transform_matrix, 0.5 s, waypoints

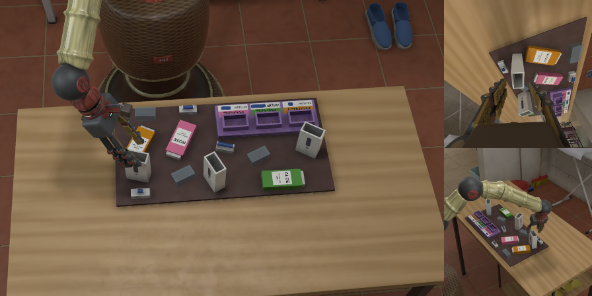R 680 -148 967, 18 41 -90, -92 40 0, 56. Camera 1551 -171 2442, -49 14 -86, 21 98 4
matrix: -0.356 -0.917 0.178 0.680 -0.823 0.399 0.406 -0.148 -0.443 -0.002 -0.896 0.967; gripper: 0.056

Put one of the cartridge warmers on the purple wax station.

matrix: -0.365 -0.915 0.171 0.678 -0.823 0.403 0.401 -0.152 -0.436 0.005 -0.900 0.920
